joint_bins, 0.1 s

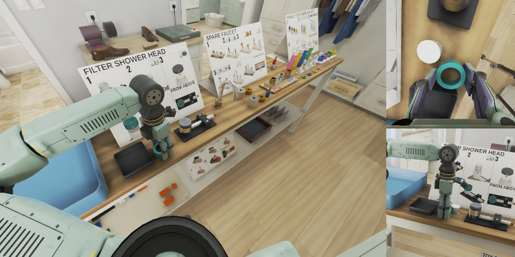R joints -60 99 80 128 77 92 -9, 596 -35 866, 0 0 -100, -86 -50 0, 56. Torso joints 610. Camera 231 -28 1340, 64 -23 -73, -34 -94 0

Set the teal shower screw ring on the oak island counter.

128 128 128 128 128 128 128 147 128
